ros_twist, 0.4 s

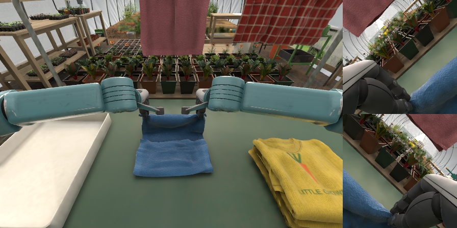R 618 -104 108, 21 -1 -98, 98 0 21, 0, tips 15 38 125, 21 52 126, 4 53 126. L 616 96 108, 21 0 -98, -98 0 -21, 0, tips 16 -38 125, 22 -50 126, 3 -46 125. Base. Head 0 40. Camera 207 0 449, 77 0 -64, 0 -100 0

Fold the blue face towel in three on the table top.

right_twist: {linear: {x: 0.000, y: 0.000, z: 0.000}, angular: {x: 0.00, y: 0.00, z: 0.00}}
right_gripper: {position: 0.000}
right_thumb: {thumb_x: 0.000, thumb_y: 0.000, thumb_z: 0.000}
right_index: {index_x: 0.000, index_y: 0.000, index_z: 0.000}
right_middle: {middle_x: 0.000, middle_y: 0.000, middle_z: 0.000}
left_twist: {linear: {x: 0.000, y: 0.000, z: 0.000}, angular: {x: 0.00, y: 0.00, z: 0.00}}
left_gripper: {position: 0.000}
left_thumb: {thumb_x: 0.000, thumb_y: 0.000, thumb_z: 0.000}
left_index: {index_x: 0.000, index_y: 0.000, index_z: 0.000}
left_middle: {middle_x: 0.000, middle_y: 0.000, middle_z: 0.000}
cmd_vel: {linear: {x: -0.068, y: 0.000}, angular: {z: 0.000}}
head: {pan: 0.00, tilt: 0.00}
